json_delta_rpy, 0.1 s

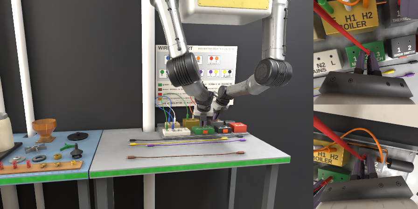R 319 -147 77, 45 16 -88, 34 -94 0, 11. L 223 -36 70, 45 -17 -88, -35 -94 0, 11. Base. Camera -770 379 368, 97 -16 -19, -16 -99 0

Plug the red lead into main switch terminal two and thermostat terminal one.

{"right": {"position": {"x": -1.1, "y": -0.1, "z": -3.0}, "grip": 0.00}, "left": {"position": {"x": -1.1, "y": 0.4, "z": -2.9}, "grip": 0.00}}
